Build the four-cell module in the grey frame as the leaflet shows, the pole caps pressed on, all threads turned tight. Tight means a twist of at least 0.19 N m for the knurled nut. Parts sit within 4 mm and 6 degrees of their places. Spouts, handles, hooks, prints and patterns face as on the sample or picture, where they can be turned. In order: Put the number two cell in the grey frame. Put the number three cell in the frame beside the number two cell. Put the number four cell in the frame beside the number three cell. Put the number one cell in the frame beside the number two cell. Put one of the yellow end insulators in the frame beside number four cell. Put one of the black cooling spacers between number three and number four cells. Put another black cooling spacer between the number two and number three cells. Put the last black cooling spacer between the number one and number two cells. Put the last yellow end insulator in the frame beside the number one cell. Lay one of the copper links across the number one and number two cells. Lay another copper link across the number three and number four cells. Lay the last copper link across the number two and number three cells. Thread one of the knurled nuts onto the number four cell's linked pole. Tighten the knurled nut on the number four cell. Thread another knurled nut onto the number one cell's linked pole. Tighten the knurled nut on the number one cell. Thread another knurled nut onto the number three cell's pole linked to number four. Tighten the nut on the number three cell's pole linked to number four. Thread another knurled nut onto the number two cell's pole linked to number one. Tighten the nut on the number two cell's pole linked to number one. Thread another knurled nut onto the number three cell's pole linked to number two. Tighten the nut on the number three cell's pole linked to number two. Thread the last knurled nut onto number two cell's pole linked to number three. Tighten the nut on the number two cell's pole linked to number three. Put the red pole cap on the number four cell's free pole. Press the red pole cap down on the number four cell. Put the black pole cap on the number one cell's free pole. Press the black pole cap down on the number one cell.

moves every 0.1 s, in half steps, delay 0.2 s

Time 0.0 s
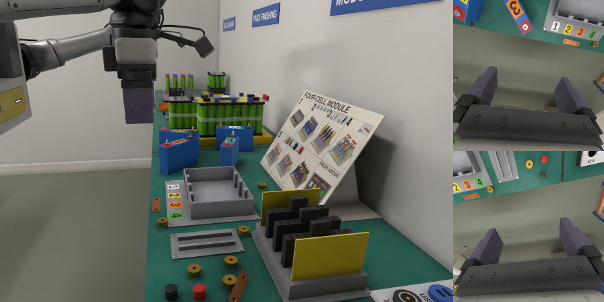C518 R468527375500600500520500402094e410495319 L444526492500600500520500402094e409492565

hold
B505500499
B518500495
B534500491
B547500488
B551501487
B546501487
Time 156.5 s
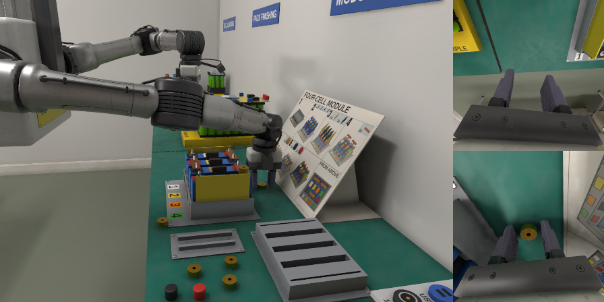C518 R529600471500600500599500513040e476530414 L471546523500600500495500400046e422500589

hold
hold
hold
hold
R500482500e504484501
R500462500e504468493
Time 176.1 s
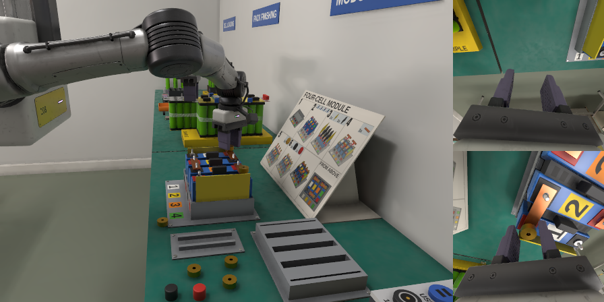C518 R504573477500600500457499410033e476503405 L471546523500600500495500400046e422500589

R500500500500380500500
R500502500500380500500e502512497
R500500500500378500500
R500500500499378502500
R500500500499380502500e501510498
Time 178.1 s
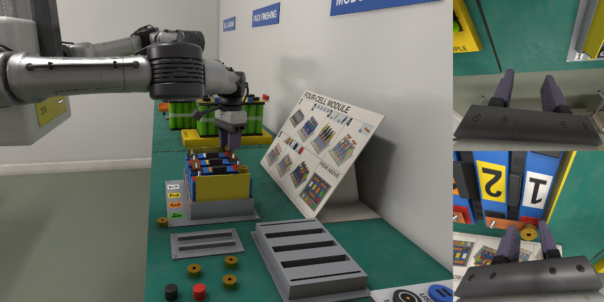C518 R504573478500600499431501572033e478514401 L471546523500600500495500400046e422500589

hold
hold
R500500500500500500500
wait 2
R500500500500550500490e499490502
R500500500500600500500
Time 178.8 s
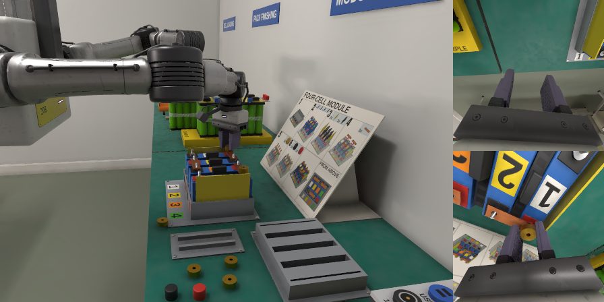C518 R504573478500600500423500563024e478514401 L471546523500600500495500400046e422500589

R500500500500618500500
R500500500500620500500e501494503
R500500500500622500500
R500500500500622500500e499486502
R500500500500620500500
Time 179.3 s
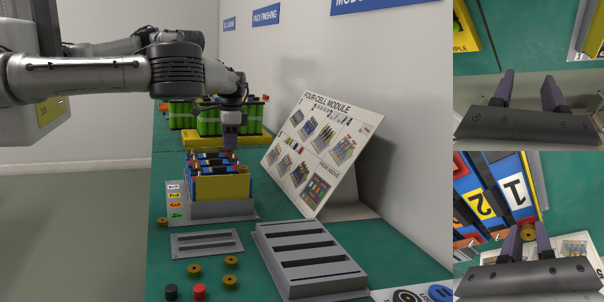C518 R504573477500600500515500599024e478512402 L471546523500600500495500400046e422499589

R500500500498620499500
R500500500498622499500e499494502
R500500500500620500500
R500500500500620500500e499488504
R502500501500622500500
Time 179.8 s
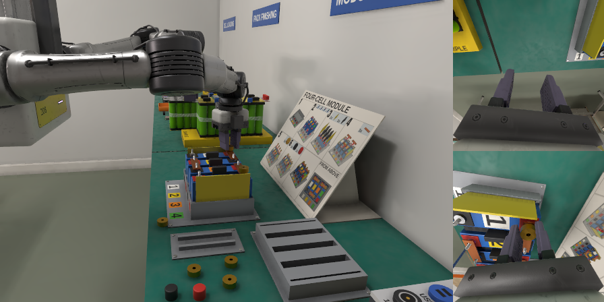C518 R504573477500600499595500530024e477510402 L471546523500600500495500400046e422500589

R502500501500622500500e498486503
R500500500500620500500
R500500500498620499500
R500500500498620499500e498486503
R500500500498620499500
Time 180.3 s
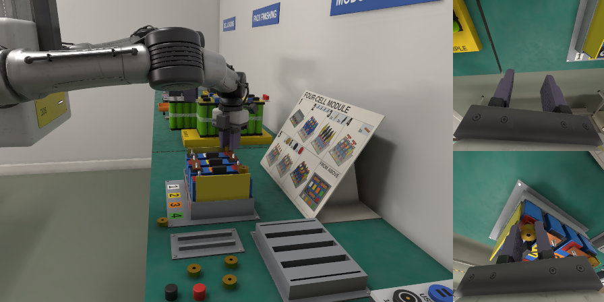C518 R504573478499600500568500427023e477508403 L471546523500600500495500400046e422500589

R500500500498622499500e497482505
R500500500498622499500
R500500500498620499500e497484508
R500500500498620499500
R500500500500620500500e496480507
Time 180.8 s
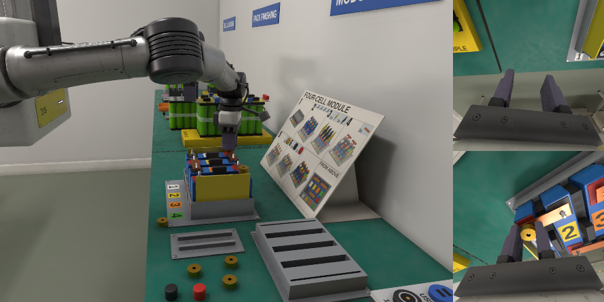C518 R504573477500600499463499407023e476503404 L471546523500600500495500400046e422500589

R500500500501620498500
R500500500498614499510
R500500500498572499500e497486508
hold
hold
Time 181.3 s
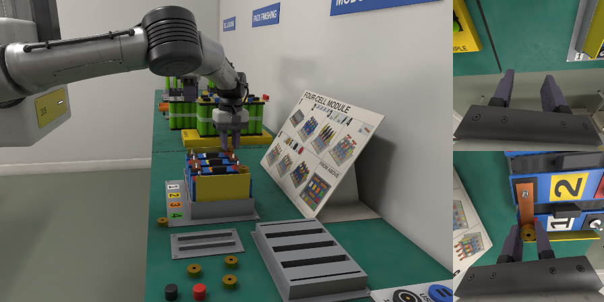C518 R504573477500600499402499478023e476499406 L471546523500600500495500400046e422500589

R500500500500500500500
hold
hold
hold
R500500500500452500500
R500500500502404501500e503514492
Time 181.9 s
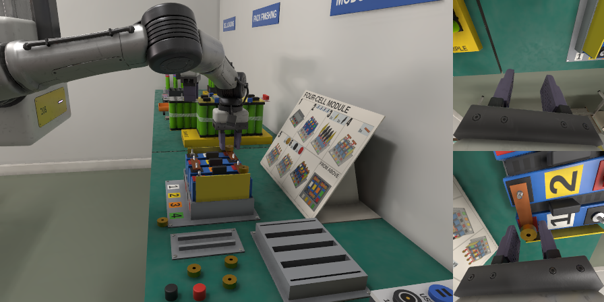C518 R504573477500600499402499480033e476499407 L471546523500600500495500400046e422500589

R500500500502386501500
R500500500500386500500
R500500500500384500500e503514495
R500500500500384500500
R502500501500384500500
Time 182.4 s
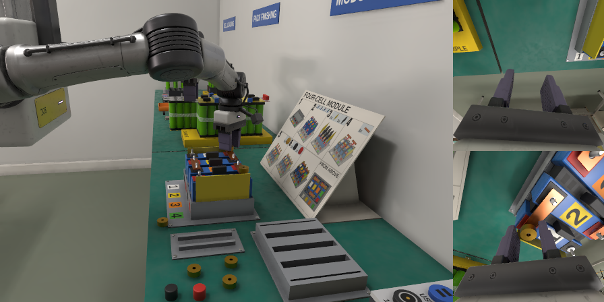C518 R504573477500600499473499404033e476503404 L471546523500600500495500400046e422500589

R500502500500384500500e502514497
R500498500500386500500
R500500500499384502500e501510496
R500500500499384502500
R500500500500384500500e502512497
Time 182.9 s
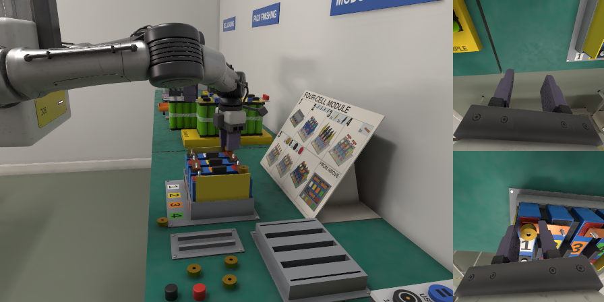C518 R504573477500600499564500423033e477507403 L471546523500600500495500400046e422500589

R500500500502386501500
R500500500500384500500e501508498
R501500498500384500500
R500498500500384500500e501508498
R500500500500386500500
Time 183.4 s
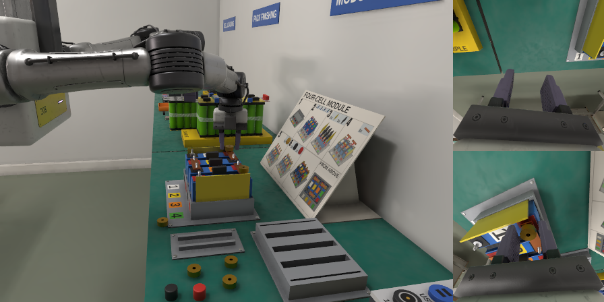C518 R504573478500600500598500521033e477510402 L471546523500600500495500400046e422500589

R500500500500384500500e500502500
R500500500499384502500
R499500502500384500500
R499500502502386501500e501508498
R500500500500394500483
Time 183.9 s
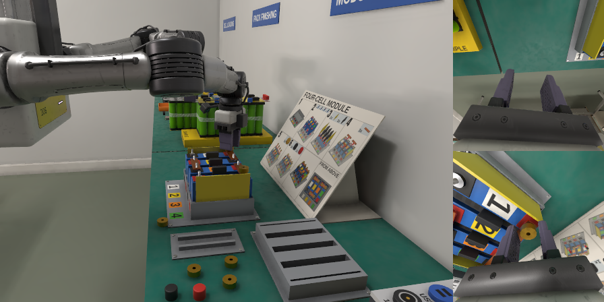C518 R504573478500600499528501596033e477512402 L471546523500600500495500400046e422500589

R501500498500432500500
hold
R500500500500496500500
hold
hold
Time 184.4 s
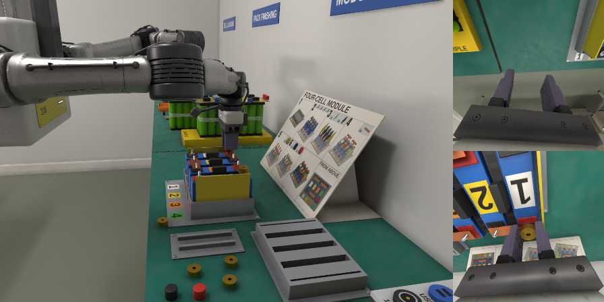C518 R504573478500600499477500597024e478513402 L471546523500600500495500400046e422500589

R500500500500500500491
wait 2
R500500500500546500500
R500500500500590500500e499488502
R500500500500606500500
R500500500500608500500
R500500500500608500500e499490502
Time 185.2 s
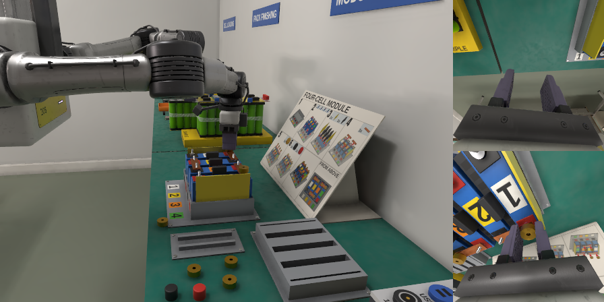C518 R504573477500600500529500596023e477512402 L471546523500600500495500400046e422500589

R500500500498606499500
R500500500498608499500
R500500500500608500500
R500500500500608500500e499488502
R502500501500608500500
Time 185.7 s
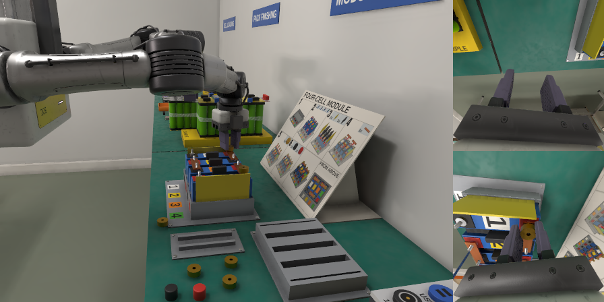C518 R504573477500600500599500517023e477511402 L471546523500600500495500400046e422500589

R502500501500608500500
R502500501498608499500e498490503
R502500501498606499500
R502500501501608498500e499488504
R502500501501608498500
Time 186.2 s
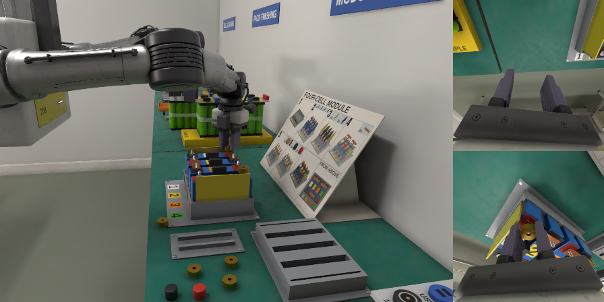C518 R504573477499600499575500434023e477508403 L471546523500600500495500400046e422500589

R502500501498608499500e497484505
R502500501498608499500
R502500501500604500500
R502500501501588498500e498486503
R503500499499568497500
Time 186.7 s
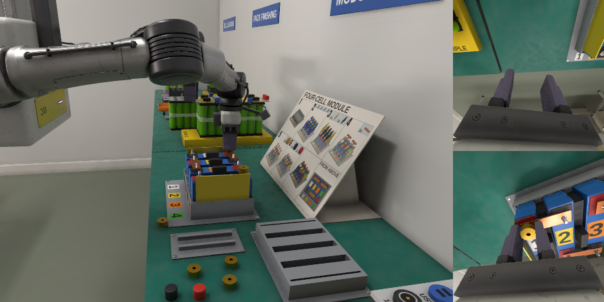C518 R504573478499600500485499401023e477505404 L471546523500600500495500400046e422500589

R503500499500560500500
R500500500500556500500
R500500500500536500500
hold
hold
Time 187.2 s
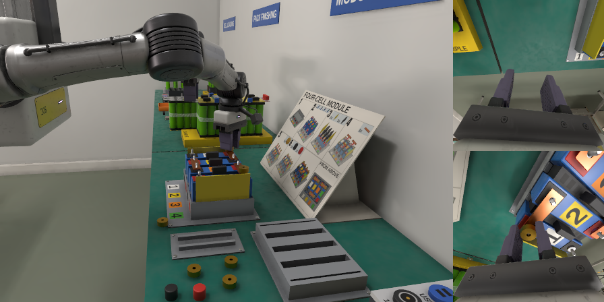C518 R504573477500600500439500421025e476503405 L471546523500600500495500400046e422500589

R500500500500502500510
R500500500500502500508
hold
hold
hold
hold
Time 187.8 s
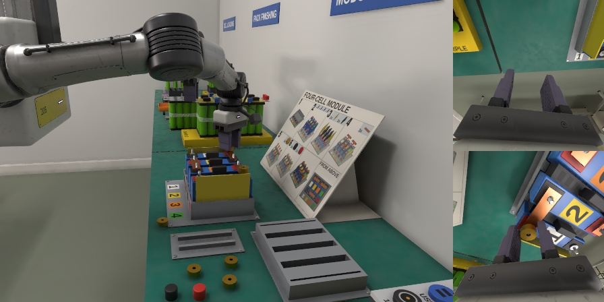C518 R504573477500600500438500422034e476503405 L471546523500600500495500400046e422500589

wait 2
R500480500500498500500
R498458499500496500507
R495440490500488500500e493460486
R487434480500476500500
R480446465500458500500
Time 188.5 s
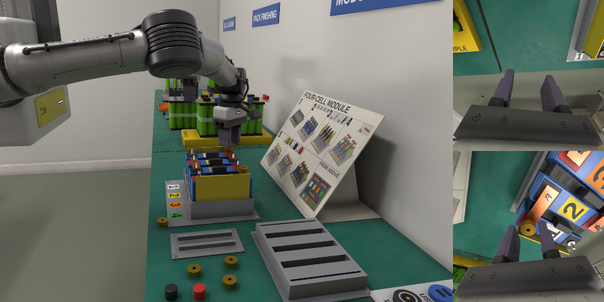C518 R504567477500600500439500420033e475498403 L471546523500600500495500400046e422500589

R470470451500442500500
R460496438499424502500
R454514427499412502500e493506419
R452524423500406500500e490510417
R450524422500404500500e485514416
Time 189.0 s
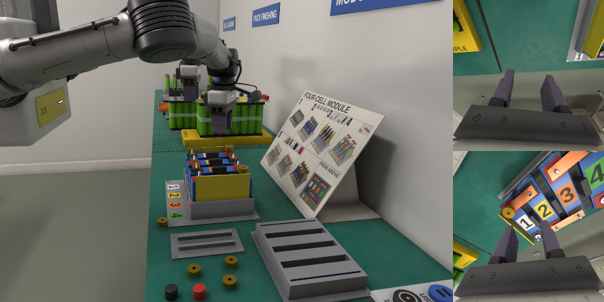C518 R496559465500600499488499401040e474494386 L471546523500600500495500400046e422500589

R450526422499404502500e483518417
R450526422499404502500e479518422
R450526422499404502500e476522420
R450526422499404502500e471518424
R452526423499406502500
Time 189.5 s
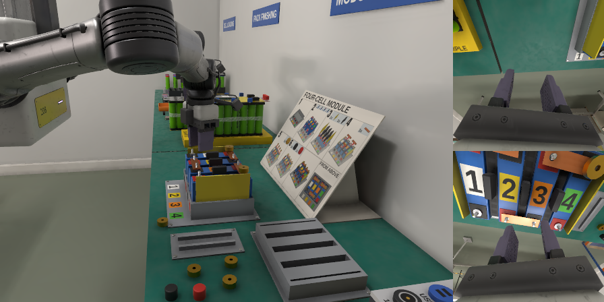C518 R482565444501600500570500428040e468499364 L471546523500600500495500400046e422500589

R453526426499406502500
R455534430500412500500
R461544436500420500500e465526441
R468560450499438502500e475530458
R475574465499454502500e488538475
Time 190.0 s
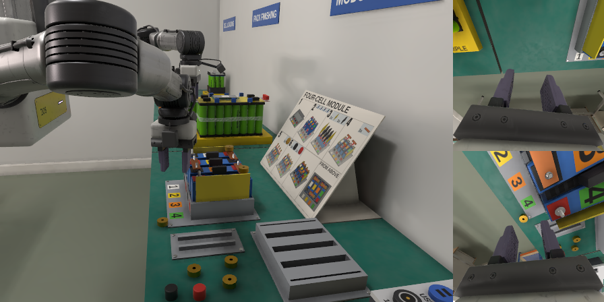C518 R469574424500600500600500505040e458505345 L471546523500600500495500400046e422500589

R485572478500472500500e496536488
R495560490500488500500
R499540497
R500524500
R500512500
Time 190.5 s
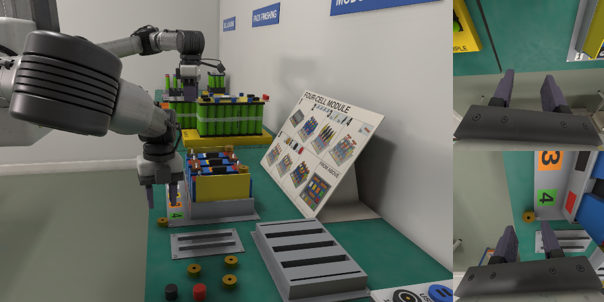C518 R465591417500600500594501535040e457514342 L471546523500600500495500400046e422500589

hold
hold
R502498501
R502500501
R502510501
R500522500
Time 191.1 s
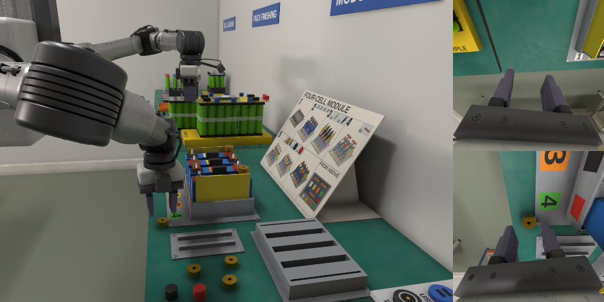C518 R465593417500600500594500535040e458515342 L471546523500600500495500400046e422500589

R500528500500498500500
R500528500
R500520500
R500514500
hold
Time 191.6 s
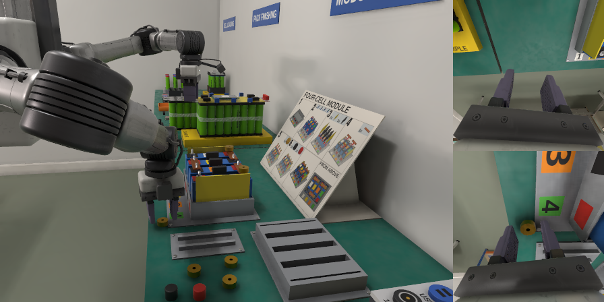C518 R465599417500600500593500536040e459519343 L471546523500600500495500400046e422500589

hold
R500500500501500498476
hold
hold
hold
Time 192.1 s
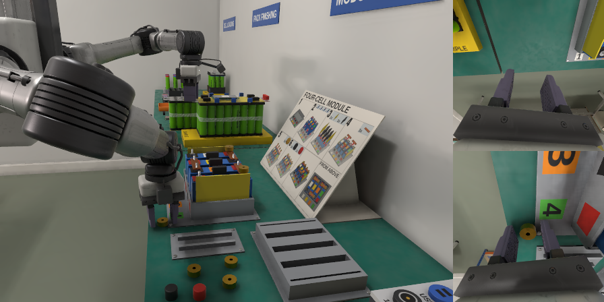C518 R465600417500600500593500536040e458519343 L471546523500600500495500400046e422500589

hold
hold
hold
hold
hold
hold
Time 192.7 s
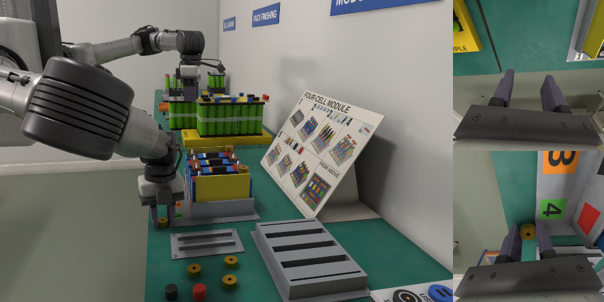C518 R465600417500600500593500536024e458519343 L471546523500600500495500400046e422500589

hold
R500500500500500500491
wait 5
R500482500
R500464500
R502438501e492462490
R503418502499496502500e490450489
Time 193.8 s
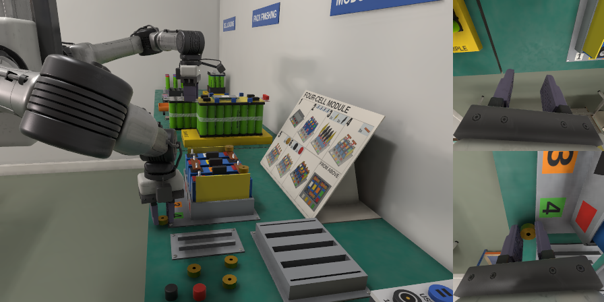C518 R465596417501600500593499536023e458517342 L471546523500600500495500400046e422500589

R513402509499484502500e492446495
R522402517500470500500e497444505
R538416530500452500500
R553438539500436500500
R565458547500424500500
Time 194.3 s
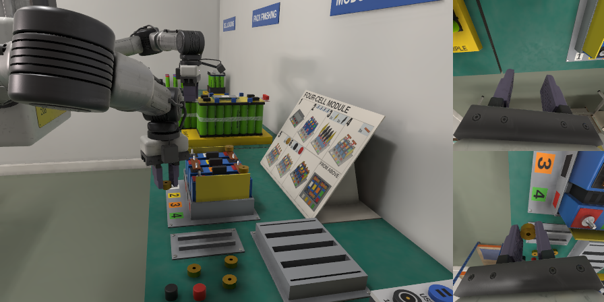C518 R470573421500600500583500555023e457504343 L471546523500600500495500400046e422500589

R569470552500414500500
R569476552500410500500e532490557
R570476553501410498500e530488560
R573474553501410498500
R571476552500412500500
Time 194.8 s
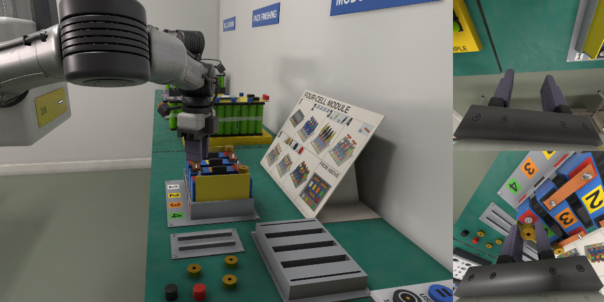C518 R488564434500600500520500598023e465500358 L471546523500600500495500400046e422500589

R565480550500416500500
R559486546501424498500e522504555
R551500538501434498500e517508547
R542514530501446498500e516518541
R529530521500462500500e512524529
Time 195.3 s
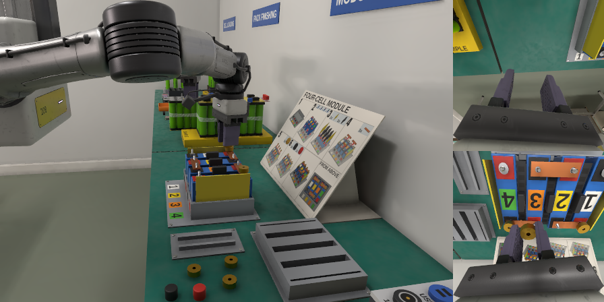C518 R505559447500600500450500586023e472501373 L471546523500600500495500400046e422500589

R518538512500476500500e508522520
R508534505501488498500
R503520502501496498500
R500508500
hold
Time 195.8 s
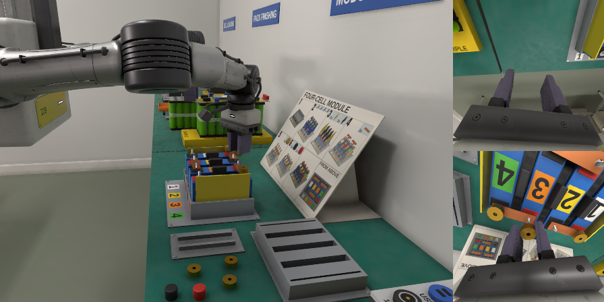C518 R510567450500600500433500574023e474506378 L471546523500600500495500400046e422500589

R500500500
hold
R500500500
R500506500500498500500
R500512500500496500500
R500512500500496500500
R500510500
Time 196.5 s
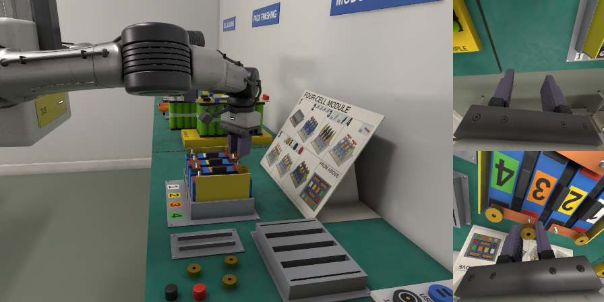C518 R510569450500600500431500573023e474508378 L471546523500600500495500400046e422500589

R500510500
R500510500
R500510500
R500508500
R500506500
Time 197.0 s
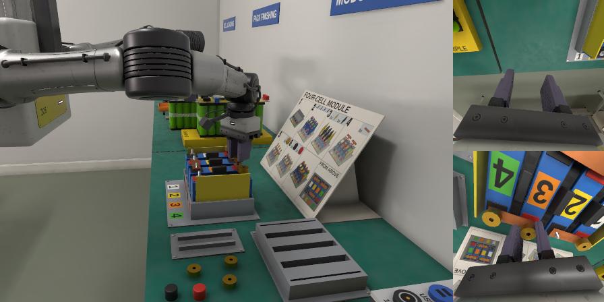C518 R510572450500600500431500572023e475509378 L471546523500600500495500400046e422500589

hold
hold
R500502500499550502500e501494506
R500502500499600502500
R500502500500620500500e499488502
R500502500500620500500
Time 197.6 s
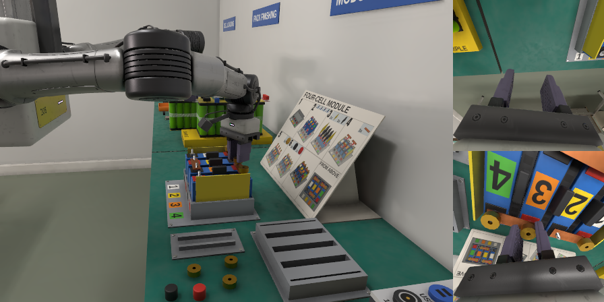C518 R510572450499600500451500587023e475508378 L471546523500600500495500400046e422500589

R500502500500620500500
R500502500500620500500e499490502
R499502502499620502500
R501502503499622502500e500488507
R501502503500620500500
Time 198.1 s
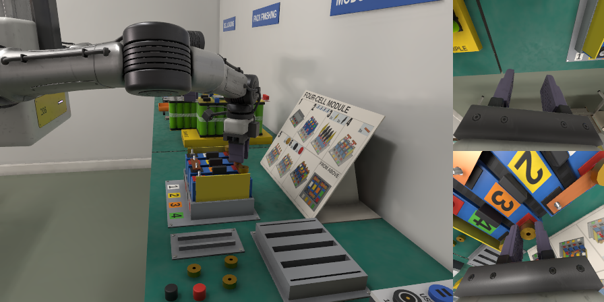C518 R510572450500600501557500582023e474506379 L471546523500600500495500400046e422500589

R501502503500620500500e500488507
R501502503500620500500
R501502503500622500500e500488507
R501502503500620500500
R503502502500620500500e499486509
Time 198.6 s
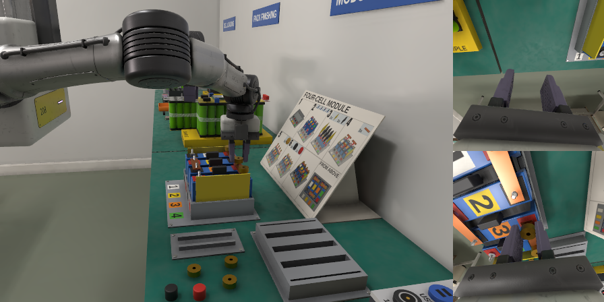C518 R510572450500600500599500485023e474503380 L471546523500600500495500400046e422500589

R503502502500620500500
R503502502500620500500e499484509
R503502502500622500500
R503502502500622500500e498482511
R503502502500620500500
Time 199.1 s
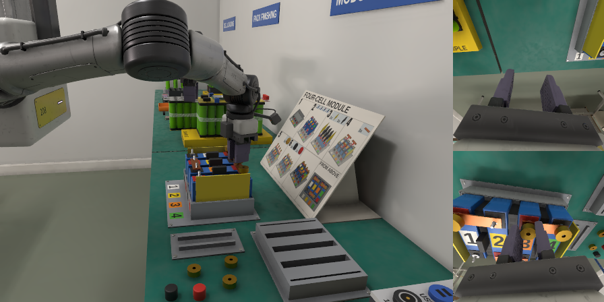C518 R509572450499600500529500404023e474499382 L471546523500600500495500400046e422500589

R503502502500620500500e498484511
R504502501498622499500
R503504499498622499500e497478515
R503502499500620500500
R503504499500612500510e496478517
